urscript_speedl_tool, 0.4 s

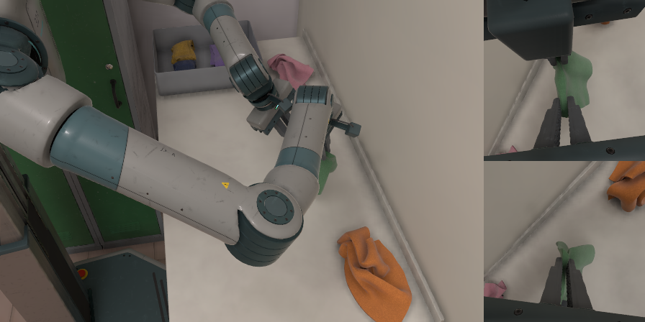R 192 842 811, 22 91 35, -56 41 -72, 8. L 125 841 865, 46 88 15, -56 41 -72, 13. Base. Camera 1029, -1 73 68, 100 1 0

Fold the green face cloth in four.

speedl(in_tool([-0.001, 0.004, 0.001, 0.30, 0.28, 0.49]), a=5) # right
rq_move(246) # right
speedl(in_tool([0.002, -0.041, 0.022, 0.14, 0.30, 0.54]), a=5) # left
rq_move(242) # left
set_base([0.000, 0.000, 0.000])
